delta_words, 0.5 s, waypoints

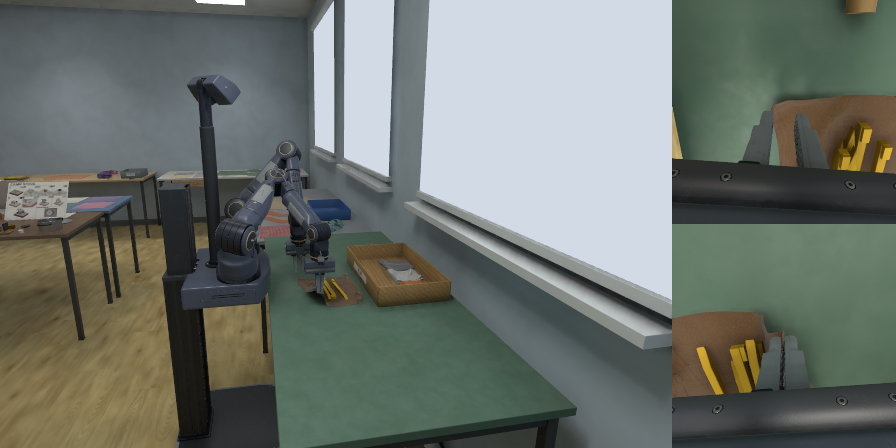R -62 622 1426, 0 100 0, -98 0 -20, 2. L -159 628 1661, 0 100 0, 98 0 20, 20. Base. Camera 688, 0 25 97, 100 0 0

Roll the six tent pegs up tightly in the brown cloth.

R down 1 near 1 close 2 L right 16 up 8 near 4 tipleft 1 B500500500
